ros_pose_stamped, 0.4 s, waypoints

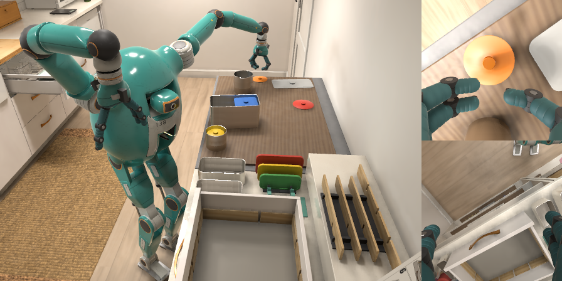R 385 -419 1239, 0 0 -100, 0 100 0, 126, tips 0 -75 146, 12 74 147, -12 74 147. L 136 798 944, 0 -1 -100, 100 -8 0, 26, tips 0 22 130, 12 -21 131, -12 -21 131. Base. Camera 1060 -914 1731, -50 67 -55, 81 59 -3
right_pose: {position: {x: 0.3851, y: -0.4193, z: 1.2389}, orientation: {x: 0.000, y: 1.000, z: 0.001, w: 0.001}}
right_gripper: {position: 0.1261}
right_thumb: {thumb_x: 0.0000, thumb_y: -0.0749, thumb_z: 0.1456}
right_index: {index_x: 0.0115, index_y: 0.0736, index_z: 0.1467}
right_middle: {middle_x: -0.0115, middle_y: 0.0736, middle_z: 0.1467}
left_pose: {position: {x: 0.1359, y: 0.7979, z: 0.9441}, orientation: {x: 0.734, y: 0.679, z: -0.003, w: 0.001}}
left_gripper: {position: 0.0258}
left_thumb: {thumb_x: 0.0000, thumb_y: 0.0218, thumb_z: 0.1298}
left_index: {index_x: 0.0115, index_y: -0.0209, index_z: 0.1305}
left_middle: {middle_x: -0.0115, middle_y: -0.0213, middle_z: 0.1306}
base: {forward: 0.0000, left: 0.0000, turn_left: 0.000}

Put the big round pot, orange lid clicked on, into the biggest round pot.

right_pose: {position: {x: 0.3851, y: -0.4196, z: 1.2387}, orientation: {x: 0.000, y: 1.000, z: 0.001, w: 0.001}}
left_pose: {position: {x: 0.1296, y: 0.8128, z: 0.9384}, orientation: {x: 0.744, y: 0.669, z: 0.000, w: -0.005}}
left_gripper: {position: 0.0263}
left_thumb: {thumb_x: 0.0000, thumb_y: 0.0216, thumb_z: 0.1292}
left_index: {index_x: 0.0115, index_y: -0.0215, index_z: 0.1313}
left_middle: {middle_x: -0.0115, middle_y: -0.0214, middle_z: 0.1305}
base: {forward: 0.0000, left: -0.0001, turn_left: 0.000}
